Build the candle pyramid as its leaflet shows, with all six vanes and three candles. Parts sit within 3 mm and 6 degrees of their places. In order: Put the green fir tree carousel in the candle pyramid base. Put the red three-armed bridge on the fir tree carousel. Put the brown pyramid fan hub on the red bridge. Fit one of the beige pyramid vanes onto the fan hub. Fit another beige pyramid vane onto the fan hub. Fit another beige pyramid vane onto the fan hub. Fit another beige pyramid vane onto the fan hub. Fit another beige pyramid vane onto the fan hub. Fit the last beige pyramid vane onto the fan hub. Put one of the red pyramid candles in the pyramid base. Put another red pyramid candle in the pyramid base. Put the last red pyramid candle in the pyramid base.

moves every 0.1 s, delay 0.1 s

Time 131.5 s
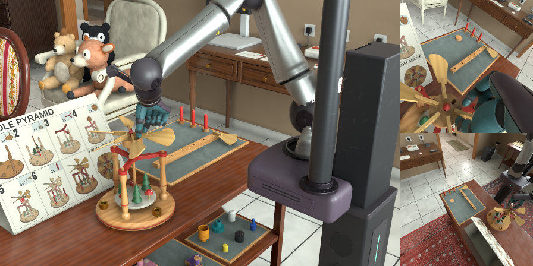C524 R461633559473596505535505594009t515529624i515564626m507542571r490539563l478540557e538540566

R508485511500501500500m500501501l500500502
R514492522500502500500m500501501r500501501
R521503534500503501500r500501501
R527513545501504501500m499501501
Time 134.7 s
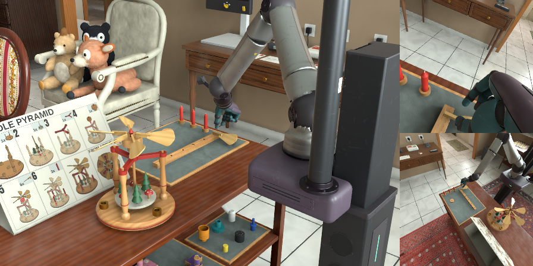C524 R521678679475594521565500576009t515530624i515564626m506544574r490540565l478540560e562558607

R499505500
R497511501
R494518503
R493521505
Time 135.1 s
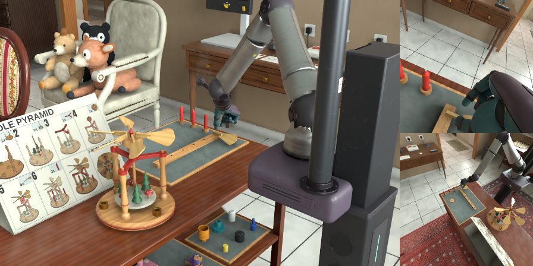C524 R520680679475594521565500576009t515530624i515564626m506544574r490540565l478540560e561559608

R494520504501499500500
R497516502
R499510500
hold
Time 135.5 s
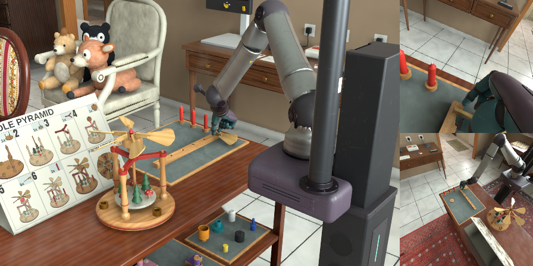C524 R518686681475594522565500576009t515530624i515564626m506544574r490540565l478540560e558564612

hold
Rt500505500i501493500
hold
Ri501493499
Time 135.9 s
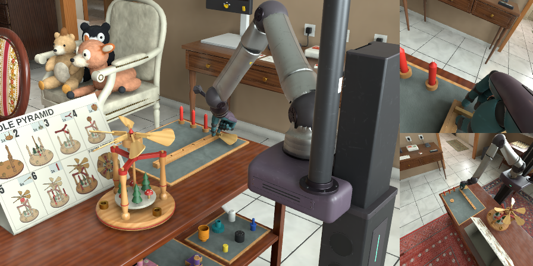C524 R518687681475594522565500576005t515532624i516561626m506544574r490540565l478540560e558565612

Rt500504500i501493499
Rt500504500
Rt500504500i500496500
Rt500502499i500498499
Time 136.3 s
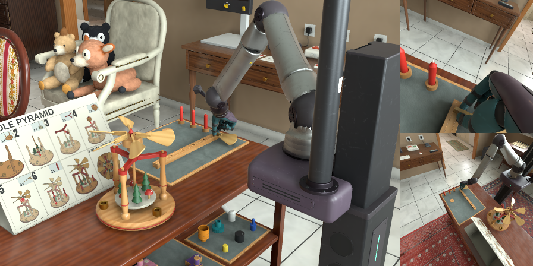C524 R518687681475594522565500576000t515536625i516555626m506544574r490540565l478540560e558565612

Rt501506497i501493497m500500497r500500498l501500498
Rr500500497
Rt500508498i501493498m501500497l501500497
Rm501500497r500500497
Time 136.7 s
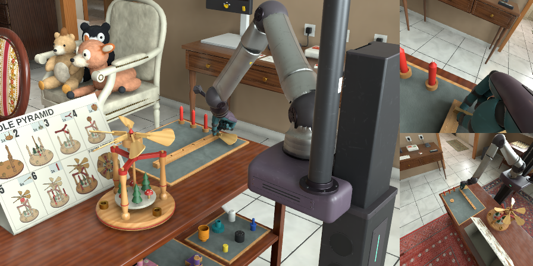C524 R518687681475594522565500576000t515537624i516554625m506544571r491540563l479540558e558565612

Ri501493498m500500497r500500497l500500498
Rt501507498m500500497l500500498
Rm500500497r499501497l500500498
hold
Ri501492497m500500497l500501498
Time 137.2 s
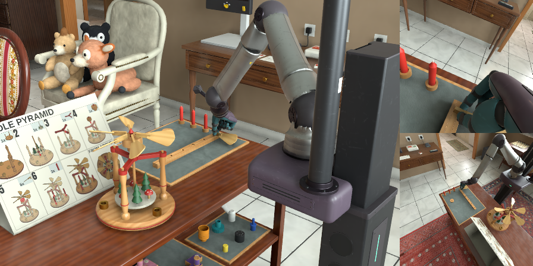C524 R518687681475594522565500576000t515537624i516554626m507544567r490540559l479540554e558565612

hold
R501501498r500501499
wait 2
R501494498
R500487497
R498479493499498500500
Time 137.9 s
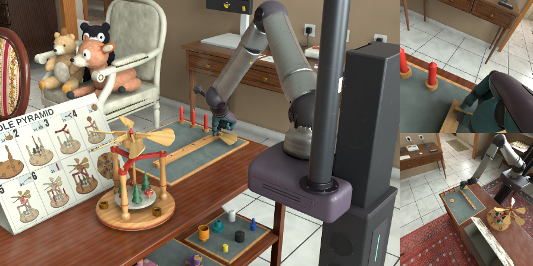C524 R518686681475594522565500576000t515537624i516554625m507544565r490541558l478541553e558565612

R494475486498495500500
R487473474496490499500
R481473462494486498500
R475473452493482498500
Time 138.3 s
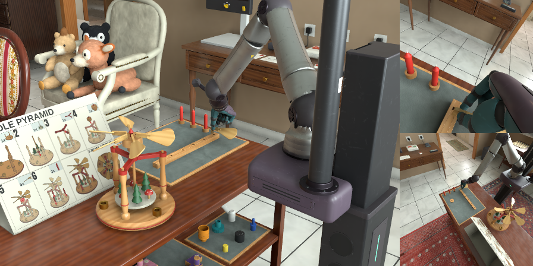C524 R516679677474595518561501579000t515537624i516554625m507544565r490541558l478541553e560559607

R472472446492480497500
R470472444492478496500
R470472443491478495500
R470472443492478495500
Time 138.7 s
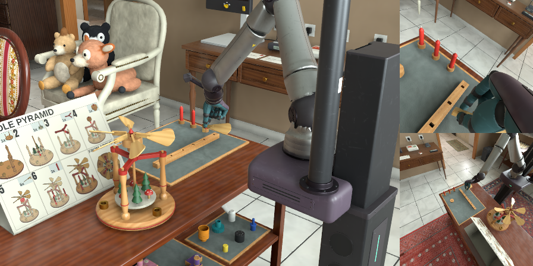C524 R507669660475597504542507590000t515537624i516554625m507544564r490541558l478541553e562549598

R470472443493478495500
R469471442494478496500
R469471442495478496500
R469471442497478497500
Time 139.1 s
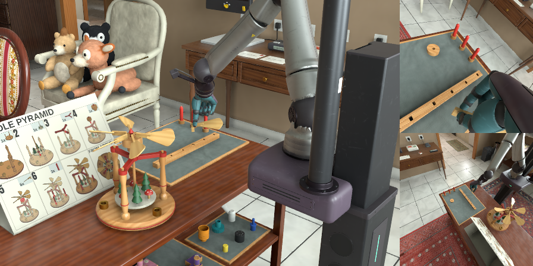C524 R496660640482598491518513598000t515537624i516554625m507544564r490541558l478541553e565542589

R470472442498478497500
R470472441499478499500
R470472441500478500500
R470471441501478502500
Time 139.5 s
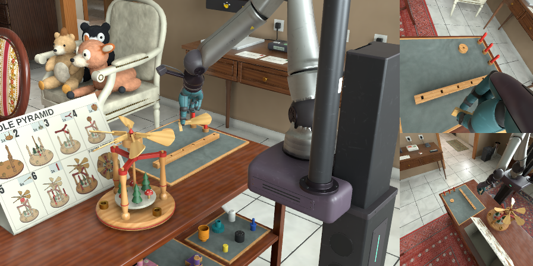C524 R486650620489598484493515599000t515537624i516554625m507544564r490541558l478541553e566537581

R471471441502478503500
R472470441503478504500
R472470441503478506500
R472470441503478507500
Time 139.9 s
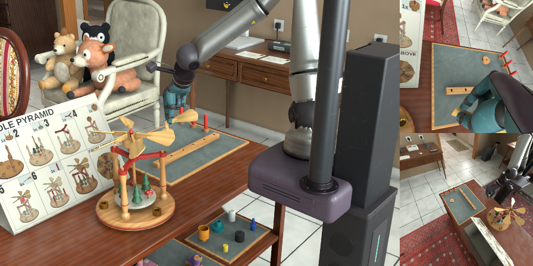C524 R476640600491598484468512594000t515537624i516554625m507544564r490541558l478541553e568533573

R472470442502479507500
R473471443502479507500
R474473446501480506500
R479479454501483506500
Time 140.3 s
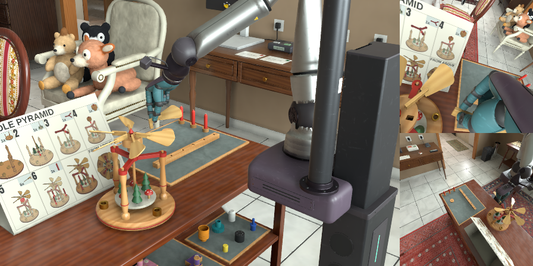C524 R466631580488598485445506583000t515537624i516554625m507544564r490541558l478541553e569531566

R485486465501487505500
R492498478500492503500
R496507488500495502500
R500508496
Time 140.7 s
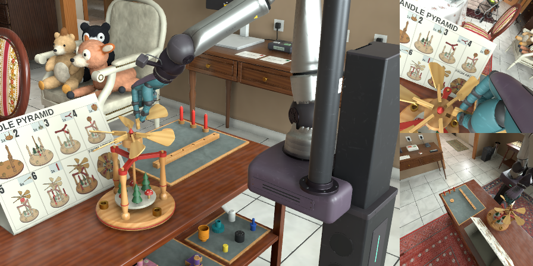C524 R459626567485598484431501573000t515537624i516554625m507544564r490541558l478541553e568531566

hold
hold
R503499499
hold
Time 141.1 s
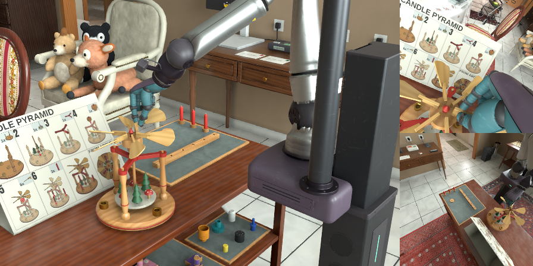C524 R458628566485598484430501571000t515537624i516554625m507544564r490541558l478541553e566531567

hold
R502499500499502500500
R502499500499503500500
R502500500499504500500
R502500500499504500500
